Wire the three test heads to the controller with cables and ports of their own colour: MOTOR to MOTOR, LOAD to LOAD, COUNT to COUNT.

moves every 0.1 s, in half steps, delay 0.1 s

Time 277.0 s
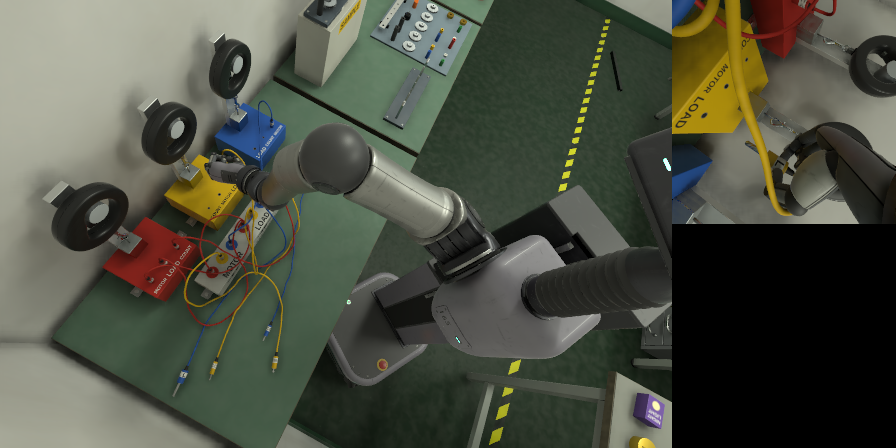C567 R461681359478540589403499476005t515526591i516549592m505538553r491536548e515591308

R500562502
R502554500496500498500
R502542500
R502532500
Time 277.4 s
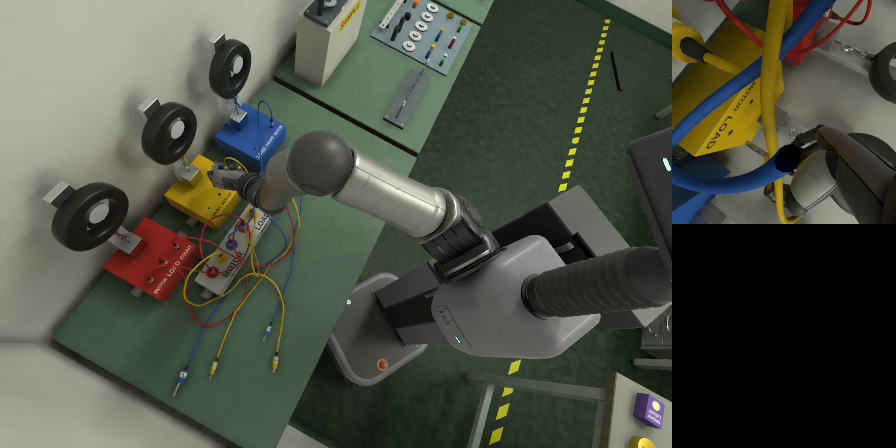C567 R460691360479543588403501477005t515526591i516549592m505538553r491536548e512599311

R502520498
hold
hold
hold
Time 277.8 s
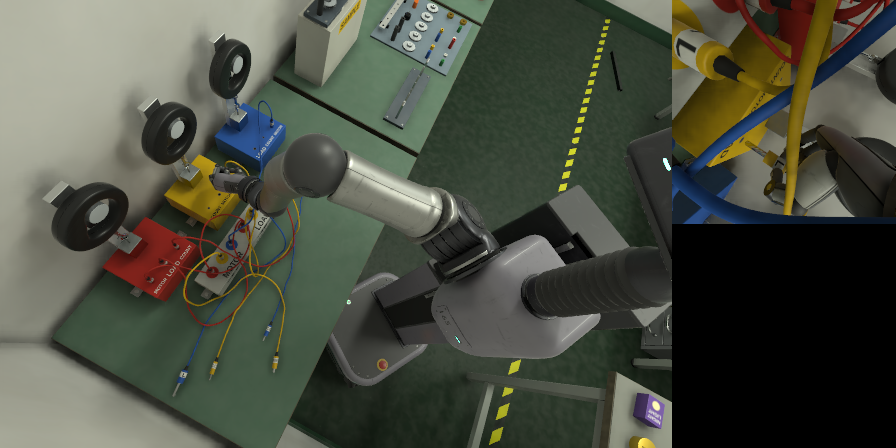C567 R461694360479543588403501477005t515526591i516549592m505538553r491536548e510602311

hold
R500502500500500498500
R500508500
R502510500
R502510498
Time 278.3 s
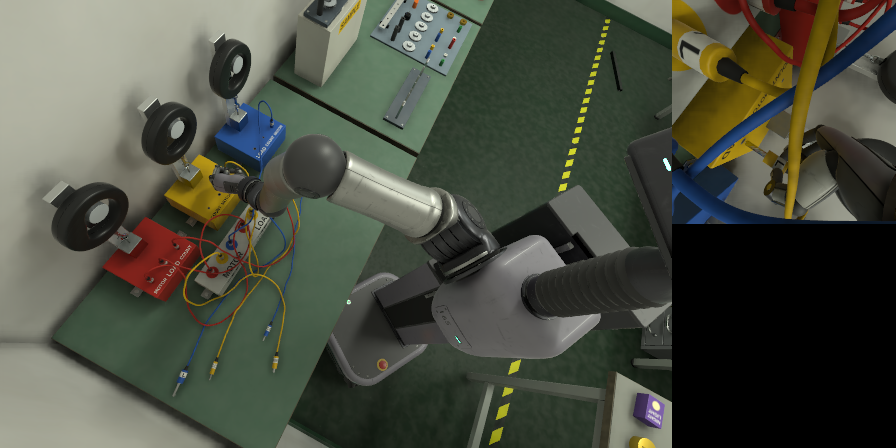C567 R460695360479543588403501477005t515526591i516549592m505538553r491536548e510603311

R502510498
R502510498
hold
hold
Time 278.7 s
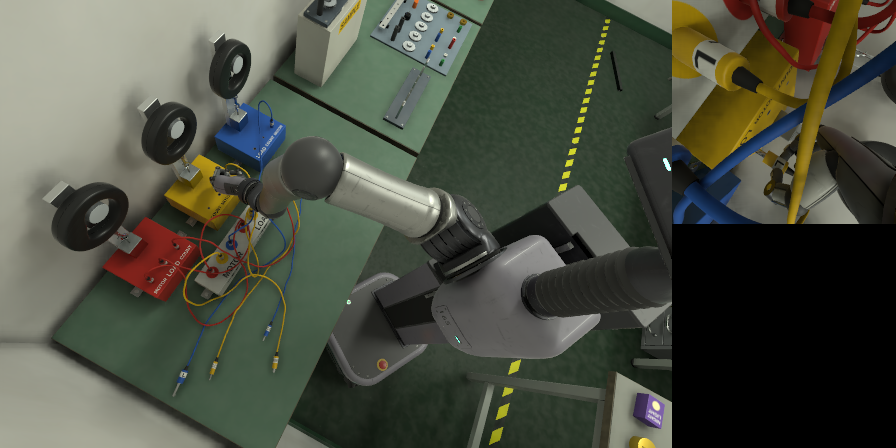C567 R460697360479543588403501477005t515526591i516549592m505538553r491536548e509605311

hold
hold
R504506500496500498500t500506498i501494498m500499501
R504514502494500498500t500510496i501491495r500499501
R504522502t501512494i502488493
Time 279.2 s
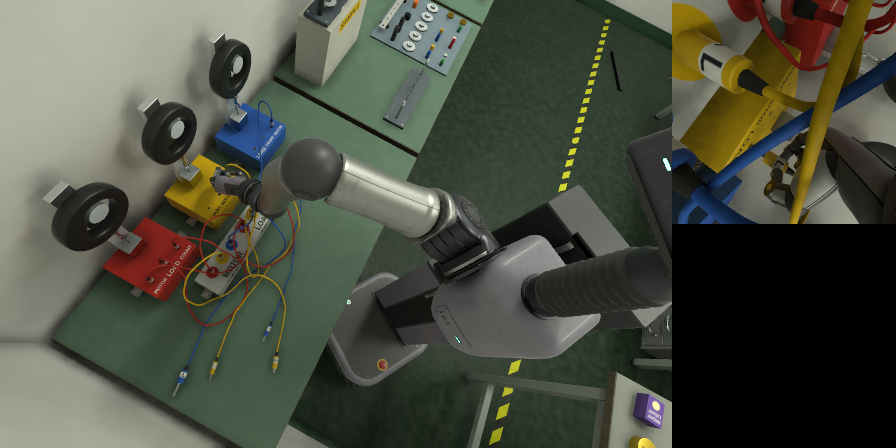C567 R461697360479544588403502477005t515526590i516549592m505538554r491536548e509605312

R504524500m500500499r500500499
R506528500t502513494i503487492
R504530500t502515493i504485491m500501499e494526512
R506532500t502517492i504483489
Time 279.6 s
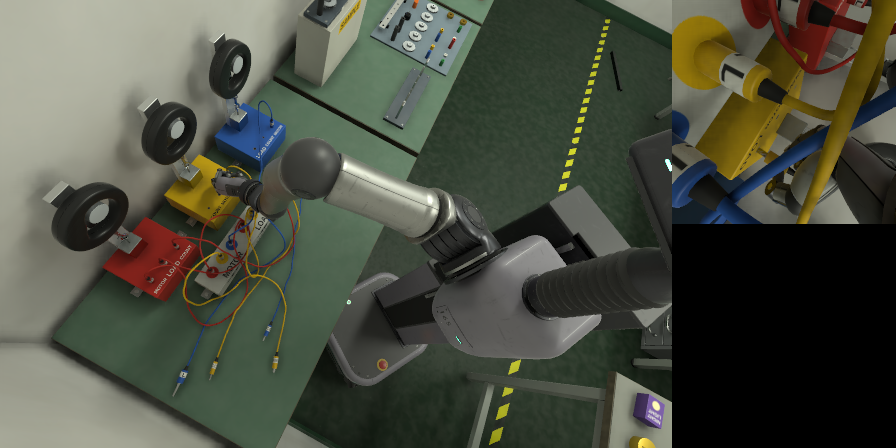C567 R461701360480546587403501477003t515527590i515548592m505537554r491536547e509607313

R506534500t503519490i504481487
R508540500t505521488i505479484
R508540502t506523486i505477482
R508530500i506477482
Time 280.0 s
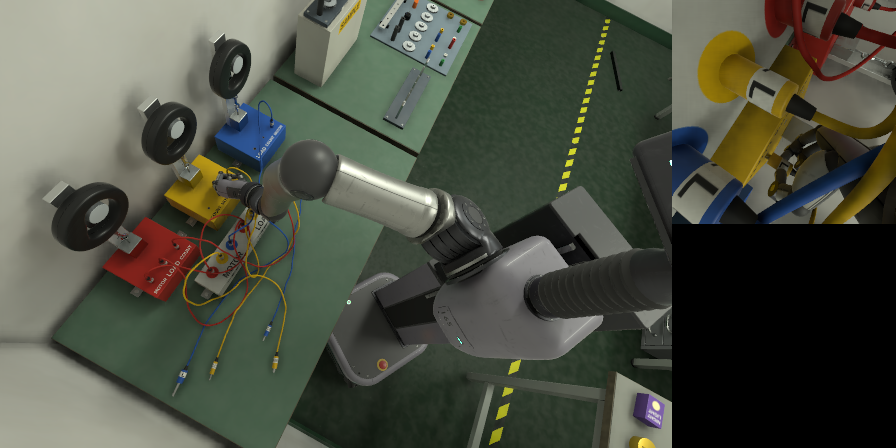C567 R461704360479546587403501476003t512528589i515549592m505538553r491536547e508611314

R508520500
R504510500
R502498500
R502494500
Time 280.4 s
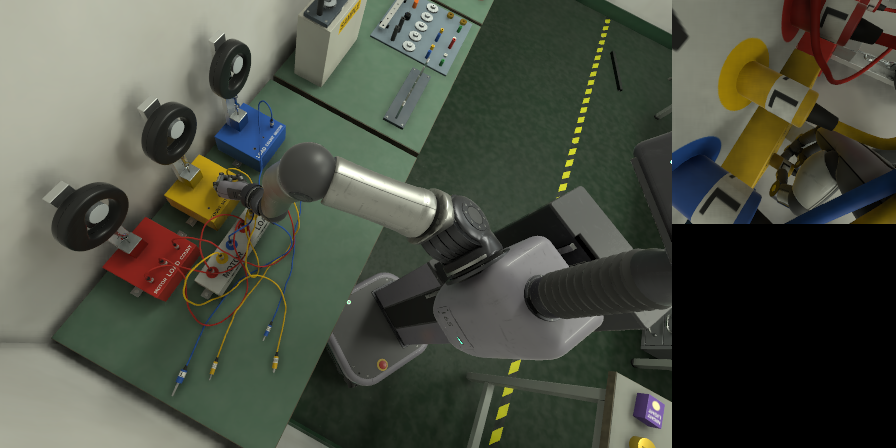C567 R461705360479545587403500477002t511529589i515549592m505538553r491536547e508612314

hold
hold
hold
hold
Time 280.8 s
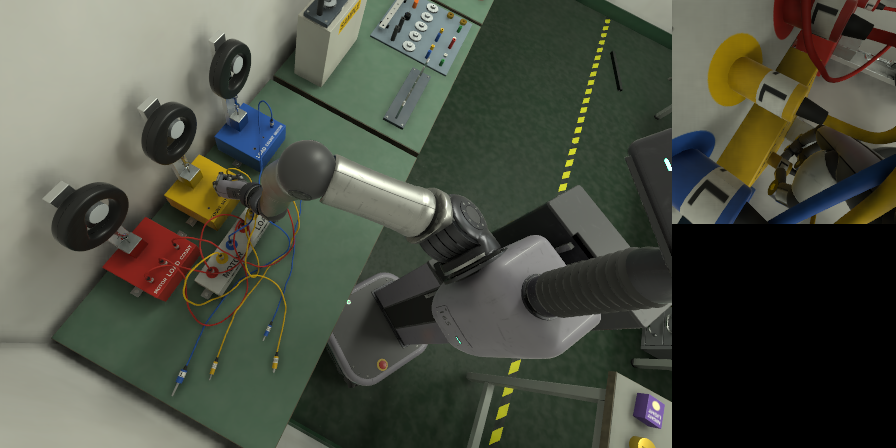C567 R461704360480546586403501476002t512529589i515549592m505538553r491536547e508610314

Rt503512494i503487492
R502496500t499500500i500499500
Rt500499500i500501500
R502492498t500498500i500502500
R504480488t500496499i500503499
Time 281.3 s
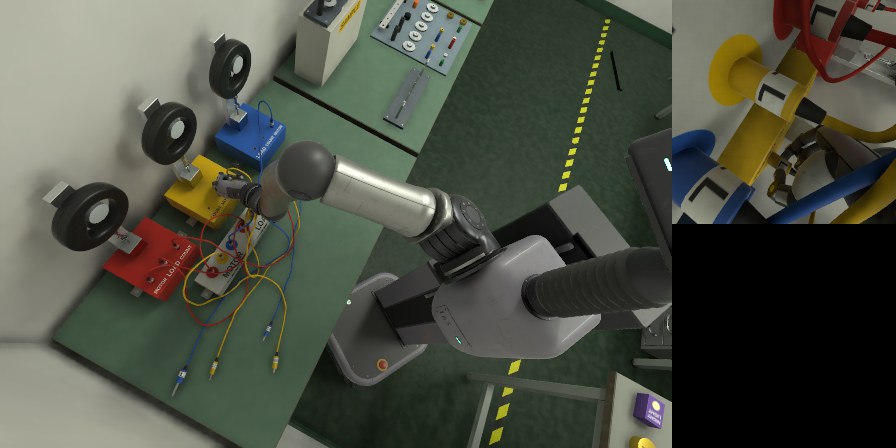C567 R461704360480546587403502476005t512527590i515551593m505538553r491536547e508610314

R508464476t500493500i499507499m500499502r500499502
R510440466t501494501i499507499m500499505r500499504
R510420464t501498501i499504499m500499506r500498505e526424478
R506394458498502502500t502500501i500501500m500500506r500499505e540402474
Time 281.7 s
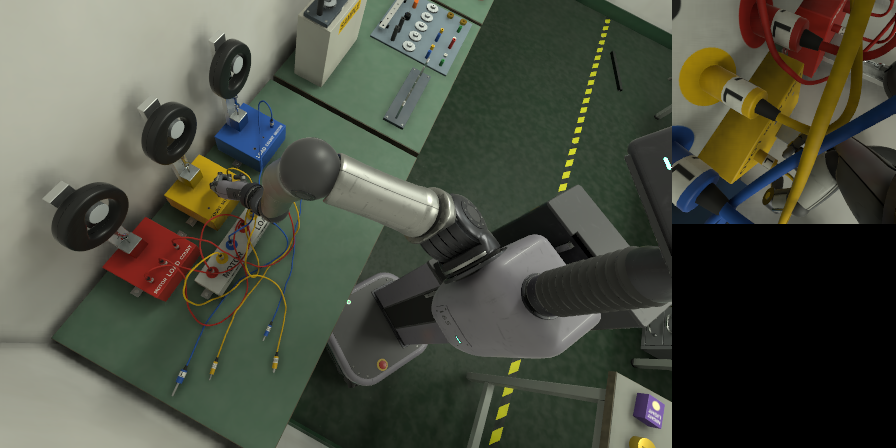C567 R462699357480546586403502476015t513520590i514558592m505537557r491535550e509606312

R503380450492504504500m500500504r500499504
R493392426480508508500m500500503r500500503
R483420402468512512500
R475450384460516514500
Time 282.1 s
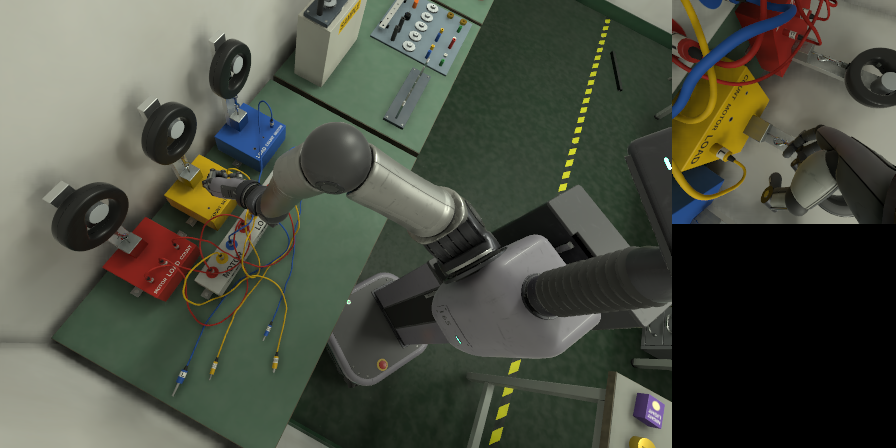C567 R462682348480551584402498478014t514521590i514558592m505537562r491534555e516591307

R469470376454518515500
R469480372452518515500
R473486372452516515500e514484486
R485492372450516513500
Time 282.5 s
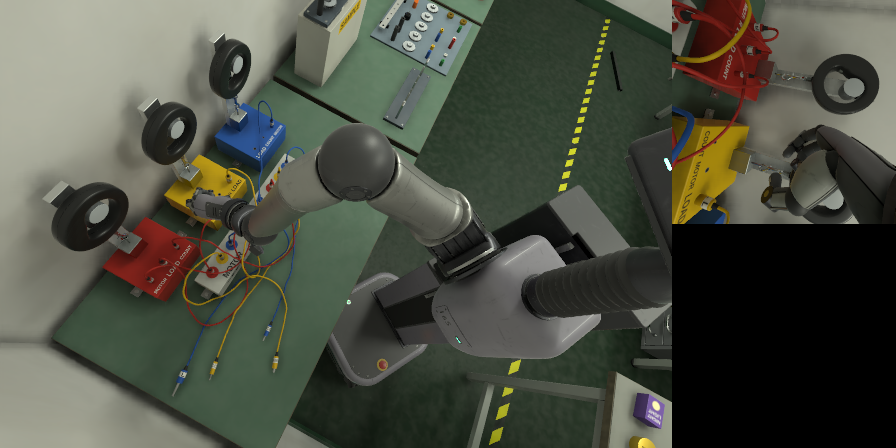C567 R457678329483568572401486490014t514521590i514558592m505537562r491534555e521583302

R497500374450514511500
R515508374448514509500
R529514376448512507500
R547522379446510505500
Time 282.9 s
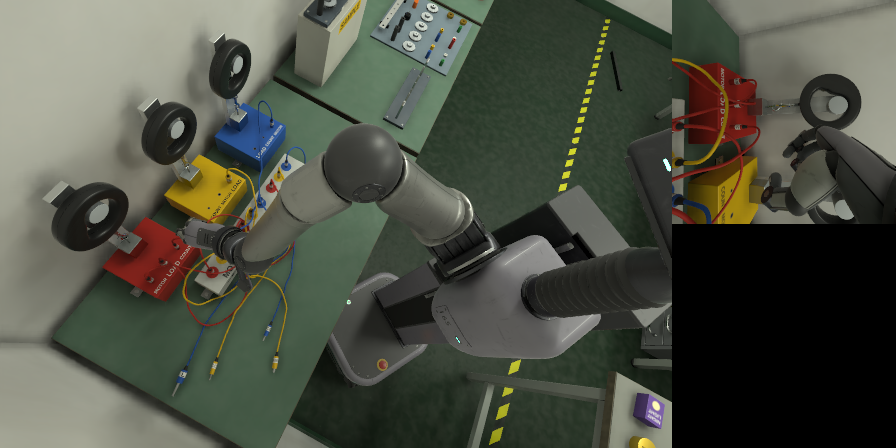C567 R457679309483584552402479502014t514521590i514558592m505537562r491534555e522582301

R561528381446508503500e496504522
R575536385446508501500e492510528
R587540387446506499500
R597546391446504497500
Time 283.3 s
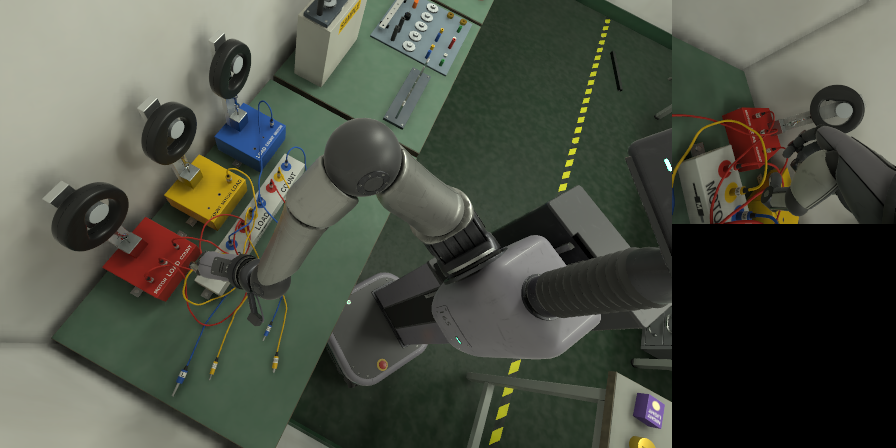C567 R466684290483595528403479513014t514521590i514558592m505537562r491534555e522582303

R603548393446502497500
R607550395446502497500
R609552397448502497500
R609552399448502495500
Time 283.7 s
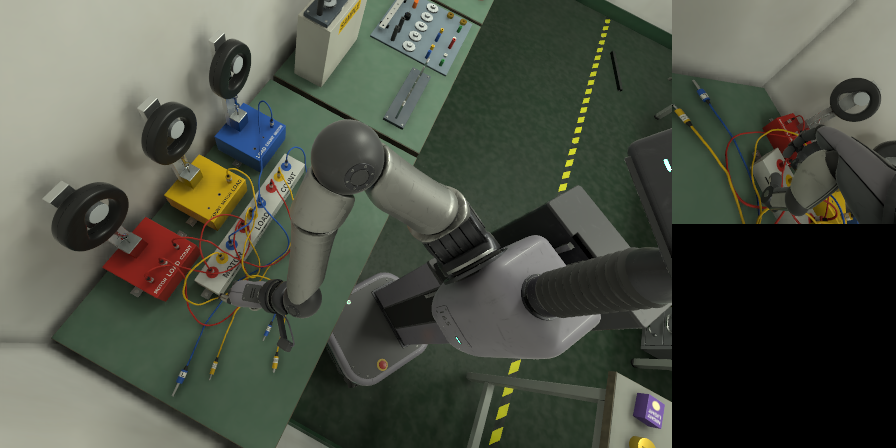C567 R481692273485599500403485519014t514521590i514558592m505537562r491534555e518587306

R607556401446502495500e450586485
R595566409446502497500e446604479
R579580421446504497500
R553590443450506499500
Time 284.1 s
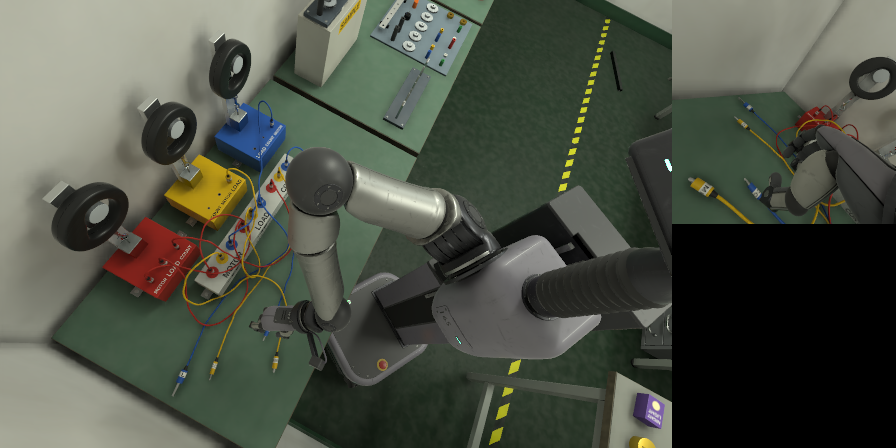C567 R497701257486595474403492523014t514521590i514558592m505537562r491534555e511598303

R528592462454508499500
R512576480464508500500
R506556490474506500500
R504532496
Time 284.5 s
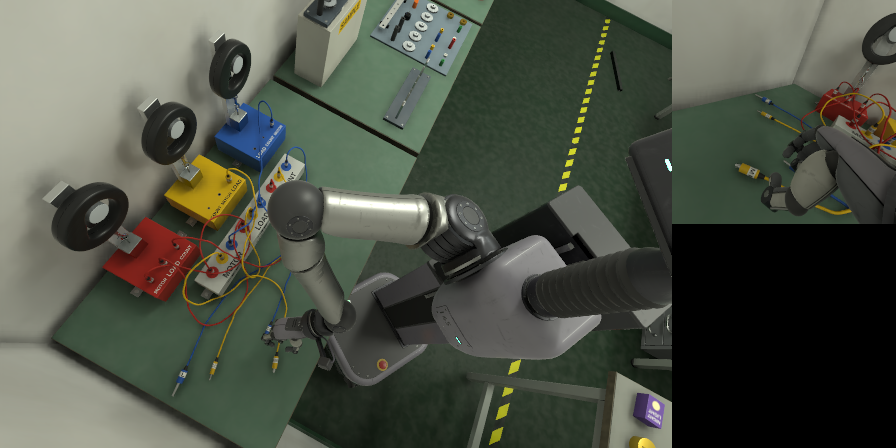C567 R501714251485587453404499528014t514521590i514558592m505537562r491534555e505617300

hold
hold
hold
hold
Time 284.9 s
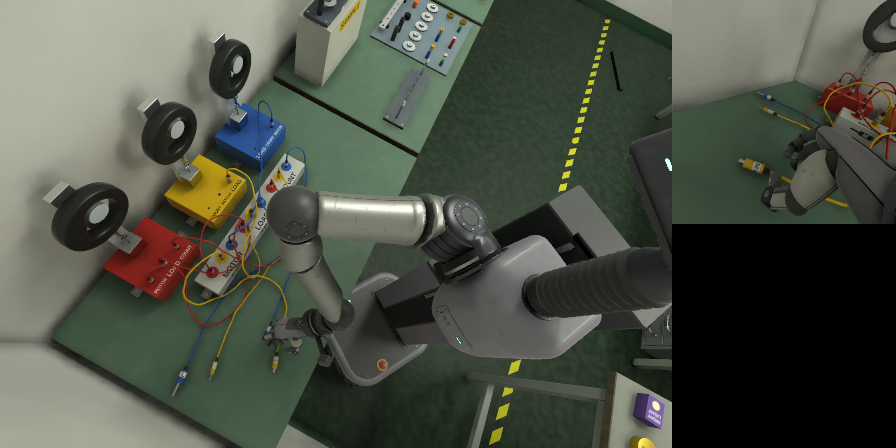C567 R502717250484585449404500529014t514521590i514558592m505537562r491534555e504622301

R498506492500492502500t500501500
R492514484500484502500t500504499i501496499m500500499
R488524474500476500500t500502500i500498500m499500500
R484528470502472500500t500505498i500495498m500500499r500500499
R486530472502474500500t500499500i499500500m500500501r500500501
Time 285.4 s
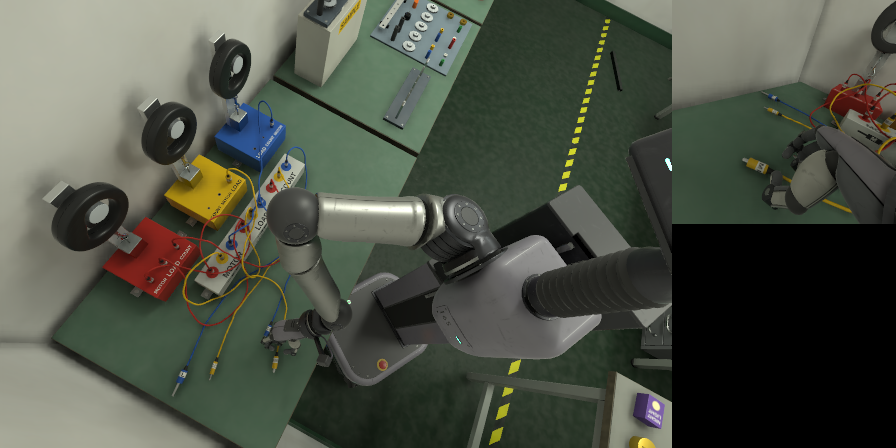C567 R501719248487585448403500523011t514523590i515556591m505537562r491534555e504623300

R490530476500480500500t500499501i500501501r500500501
R494528482t500498501m500500501
R498524488
R500516492
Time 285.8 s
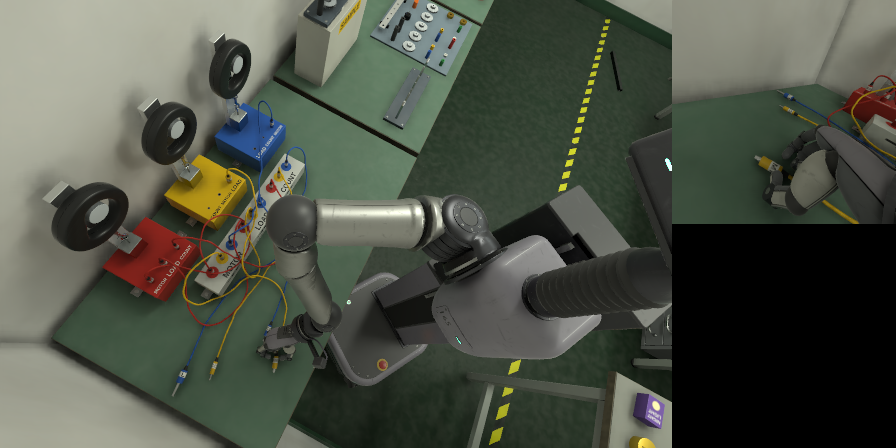C567 R499724245493585447401500512011t514523590i514556592m505537563r491534556e504625298

hold
hold
hold
Rt500504500i500496500
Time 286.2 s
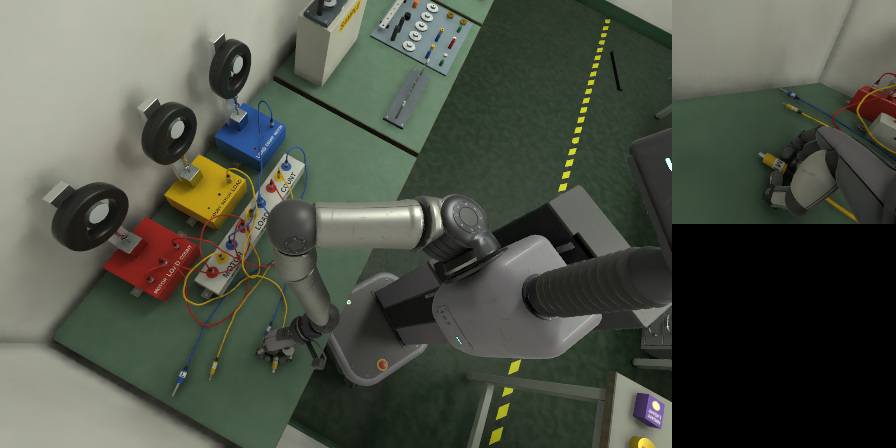C567 R499726244494585447401500511011t514523590i515556592m505537563r491534556e504626297

R502500498t500505500i500495500
hold
Ri501495500
Ri501495500
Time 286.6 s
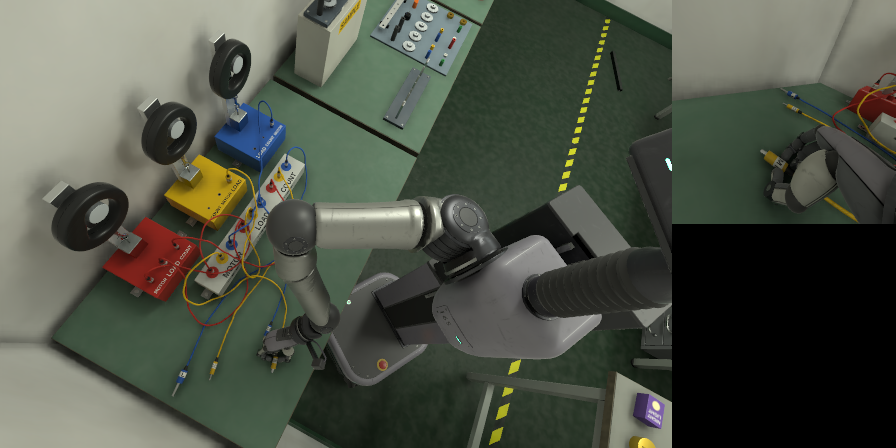C567 R499726244494585447401500511005t515526590i515552592m505537563r491534556e504626297

Rt500501500i501495500
Rt500499500i500498499
Rt500504498i500495497m500500498r500500498
Rt500508496i501492495m500500497
